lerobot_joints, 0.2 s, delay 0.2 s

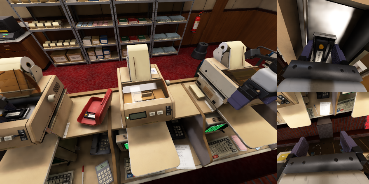R joints 156 72 -126 120 -61 105 -134, 351 -380 404, 0 0 -100, 0 -100 0, 94. L joints 110 55 -123 59 -72 82 -91, 591 559 217, 0 0 -100, 100 -1 0, 55. Torso joints 552. Base. Camera 237 -15 649, 65 -13 -75, -19 -98 0
{"right_j1.pos": 155.6, "right_j2.pos": 72.1, "right_j3.pos": -126.1, "right_j4.pos": 119.9, "right_j5.pos": -60.9, "right_j6.pos": 104.9, "right_j7.pos": -134.5, "right_grip.pos": 100, "left_j1.pos": 110.1, "left_j2.pos": 55.0, "left_j3.pos": -123.2, "left_j4.pos": 59.1, "left_j5.pos": -71.8, "left_j6.pos": 82.0, "left_j7.pos": -90.9, "left_grip.pos": 59, "t1.pos": 551.9, "forward.pos": 0.0, "left.pos": 0.0, "turn_left.pos": 0.0}

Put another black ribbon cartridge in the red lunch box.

{"right_j1.pos": 155.6, "right_j2.pos": 72.1, "right_j3.pos": -126.1, "right_j4.pos": 119.9, "right_j5.pos": -60.9, "right_j6.pos": 104.9, "right_j7.pos": -134.5, "right_grip.pos": 100, "left_j1.pos": 110.1, "left_j2.pos": 55.0, "left_j3.pos": -123.2, "left_j4.pos": 59.1, "left_j5.pos": -71.8, "left_j6.pos": 82.1, "left_j7.pos": -90.9, "left_grip.pos": 41, "t1.pos": 551.9, "forward.pos": 0.0, "left.pos": 0.2, "turn_left.pos": 0.0}
